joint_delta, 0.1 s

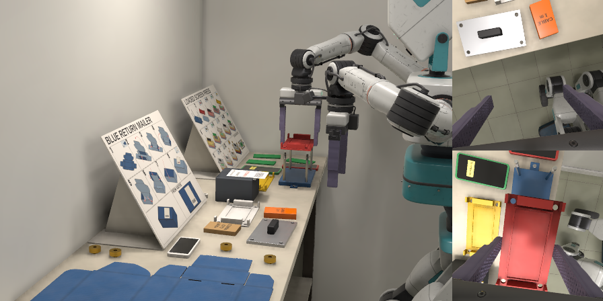R joints 126 20 -118 91 -56 77 -37, 468 -89 147, 0 1 -100, -100 -9 0, 93. L joints 143 76 -120 135 114 -98 57, 290 301 148, 0 0 -100, 0 -100 0, 128. Torso joints 268. Base. Camera 79 1860 561, 30 -93 -22, -95 -31 1

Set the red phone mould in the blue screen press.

R508568476516482512450493 L500499500500500500501500
